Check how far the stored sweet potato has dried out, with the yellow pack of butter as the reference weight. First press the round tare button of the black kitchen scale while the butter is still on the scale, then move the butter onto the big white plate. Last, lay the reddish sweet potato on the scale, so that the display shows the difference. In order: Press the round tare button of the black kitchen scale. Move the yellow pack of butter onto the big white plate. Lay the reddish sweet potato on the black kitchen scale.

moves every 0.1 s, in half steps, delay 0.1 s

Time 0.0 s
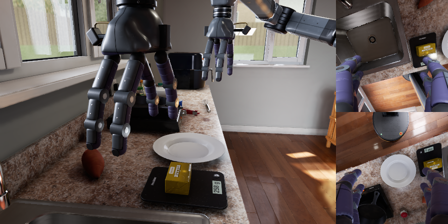C517 R545524454500600500457500410151t522413676i522587676m478587676r478413676e624474527 L489533344500600500543500590151t522588676i522412676m478412676r478588676e573487282

hold
Rt500509504i500496502m500496502r500504502
Rt500544512i500478508m500478508r500522508
Rt500582508i500451512m500451512r500549512
Rt500606487i500440509m500440509r500560509
Rt500590471i500446503m500446503r500554503
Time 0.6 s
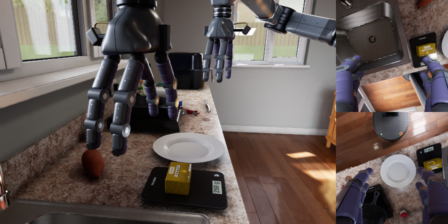C517 R545524454500600500457500410064t522474688i522557686m478557686r478443686e624474527 L489533344500600500543500590151t522588676i522412676m478412676r478588676e573487282

Rt500551475
Rt500524484i500490500m500493500r500507500
Rt498520485i500487500m500498499r500502499
Rt494507494i500473488m500493490r500507490
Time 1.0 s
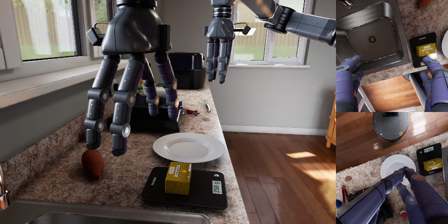C517 R545524454500600500457500410000t522527673i522539689m478518688r478482688e624474527 L489533344500600500543500590151t522588676i522412676m478412676r478588676e573487282

Rt485487501i500469467m500488470r500512470
Rt482476502i500473448m500496450r500504450
Rt485476503i500482449m500503457r500497457
Rt495488500i500496470m500506471r500494471
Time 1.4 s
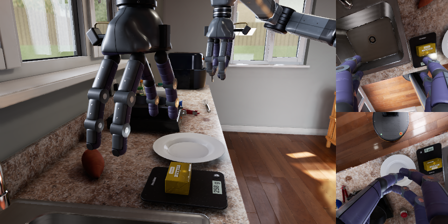C517 R545524454500600500457500410000t507516673i522519666m478508660r478492660e624474527 L489533344500600500543500590151t522588676i522412676m478412676r478588676e573487282

Rt496492500i500504489m500503492r500497492
Ri500502496m500503496r500497496
Rt499496501i500500496m500501497r500499497
R500508492500498500500t500498501m500501497r500499497
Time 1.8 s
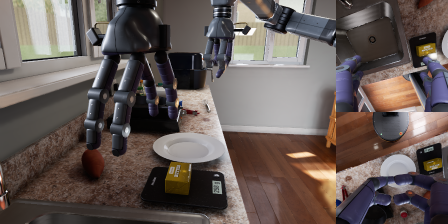C517 R545524454500600500457500410000t500499675i522515632m478513632r478487632e624474527 L489533344500600500543500590151t522588676i522412676m478412676r478588676e573487282

R498520480t500500501
R494538462500494500500t500501500
R490552446500492500500t500502499
R490562436500490500500t500501500i500499499
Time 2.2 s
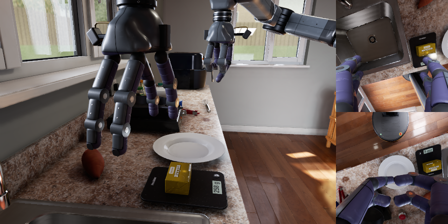C517 R544529450500600500460500409000t500499676i522514631m478513630r478487630e621476525 L489532344500600500543500590151t522588676i522412676m478412676r478588676e573487282

R490568432500490500500t500501501e460518468
R490568430500490502500e460520466
R490568432500488502500e460526464
R490568432498488502500e460526460
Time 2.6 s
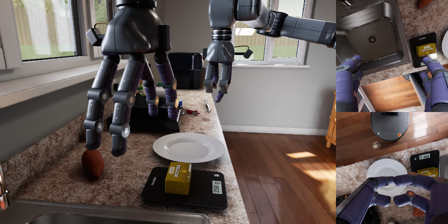C517 R541546433500600501468501405000t500500676i522514630m478513630r478487630e609482515 L489533344500600500543500590151t522588676i522412676m478412676r478588676e573487282

R490568432498490500500e460526456
R488568430498490502500e462526454
R490568430500490502500
R490566434500490502500
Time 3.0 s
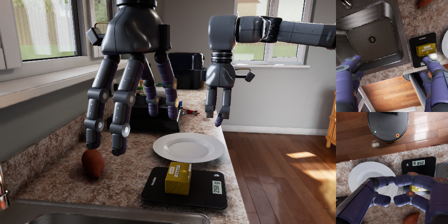C517 R539559419501600500475500403000t500500676i522514630m478513630r478487630e602486507 L489533344500600500543500590151t522588676i522412676m478412676r478588676e573487282

R490564436498490502500
R492552448498492502500
R494536464498494502500
R498520480
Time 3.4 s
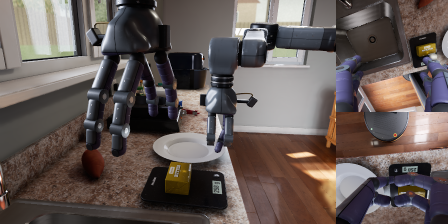C517 R537573405500600500482500402000t500500676i522514630m478513630r478487630e595493495 L489533344500600500543500590151t522588676i522412676m478412676r478588676e573487282

R500506494
hold
hold
R500502500
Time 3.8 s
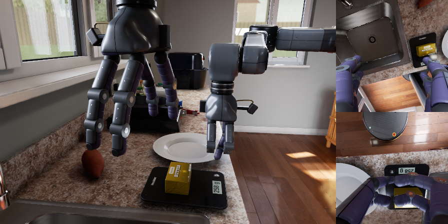C517 R537576402500600500483500401000t500500676i522514630m478513630r478487630e594495493 L489533344500600500543500590151t522588676i522412676m478412676r478588676e573487282

R500514500
R500526500e498504496
R500538500
R500542500
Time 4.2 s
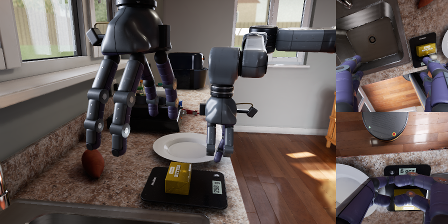C517 R536579402500600500483500401000t500500676i522514630m478513630r478487630e594495493 L489533344500600500543500590151t522588676i522412676m478412676r478588676e573487282

R502538500
R500528502
R500522502
R500518500
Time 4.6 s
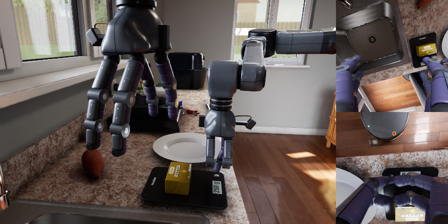C517 R536588402500600500483500401000t500500676i522514630m478513630r478487630e594500492 L489533344500600500543500590151t522588676i522412676m478412676r478588676e573487282

R500510500
hold
hold
R500488500t501499500 L504508510500508500500t500496500i500504500m500504500r500496500
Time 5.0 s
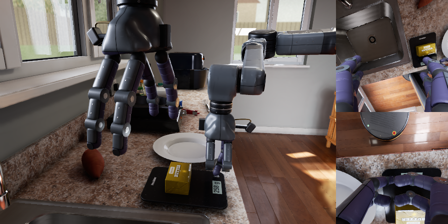C517 R536589402500600500483500401000t500501676i522514630m478513630r478487630e594500492 L489532344500600500543500590151t522588676i522412676m478412676r478588676e573487282

R500464500t501498500 L508518522500516500500t500488500i500512500m500512500r500488500
R502436506e504466510 L514526534500524500500t500488500i500512500m500512500r500488500e498498502
R508416518t500500501e510456520 L520532544500532500500t500491500i500511500m500511500r500489500e492500506
R518420542t499501500e520462540 L520536550500536500500t500494500i500511500m500511500r500489500
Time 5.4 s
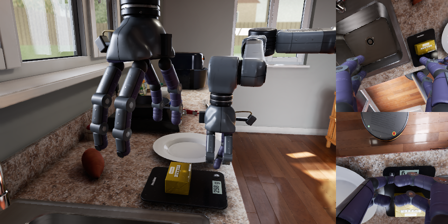C517 R536581403500600500483500401000t501499676i522514630m478513630r478487630e594496494 L491536348500600500553500585135t522577676i522423676m478423676r478577676e573486283

R526436566e534472562 L520540552500538500500t500495500i500511500m500511500r500489500
R532460582e542478570 L520538552502538500500t500495500i500511500m500511500r500489500e490504508
R536478592e550486574 L522538550502536500500t500493500i500511500m500511500r500489500e488508510
R536486594e556490572 L522540548500536500500t500492500i500511500m500511500r500489500
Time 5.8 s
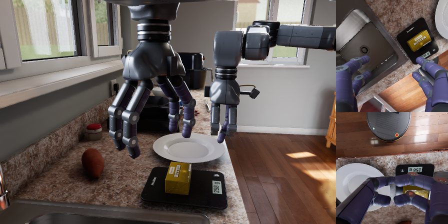C517 R543567418499600500483499401000t500500676i522514630m478513630r478487630e605489511 L496546361500600500577500563112t522569676i522437676m478437676r478563676e569487286

R536488594 L520540550500536500500t500492500i500504500m500504500r500496500
R538490594 L520538550502536500500t500491500i500504500m500504500r500496500
R538490594 L520538550502538500500t500495500i500501500m500501500r500499500
R536490594e572492556 L520540550502538500500t500495500i500515499m500515499r500485499
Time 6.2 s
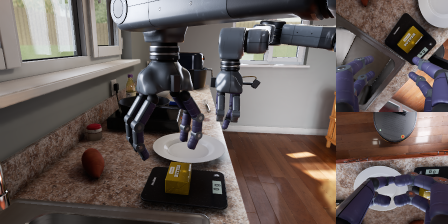C517 R551564439499600499483499401000t500500676i522514630m478513630r478487630e620488527 L500555372500600500592500539094t522558676i522445676m478445676r478555676e565486289

R536490594 L522540550502536500500t500500499i500501500m500501500r500499500
R536490592 L522540548500536500500t500495500i500506500m500506500r500494500
R538490592 L520538548500536502500t500498500i500494500m500494500r500506500
R536488594e582498538 L520538548502536502500e478490530
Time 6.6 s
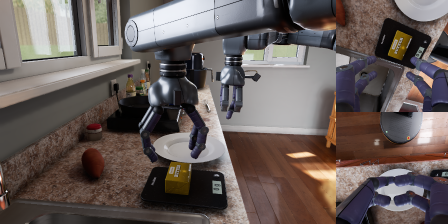C517 R559561460499600499483499401000t500500676i522514630m478513630r478487630e639488538 L505564383500600499599500511084t522554676i522451676m478451676r478549676e560485295

R536488594e582498530 L518536546502534500500
R536490590e582504526 L514526534502526500500
R534492582e576506520 L510518522500516500500
R524492562e556500512 L504508510500508500500
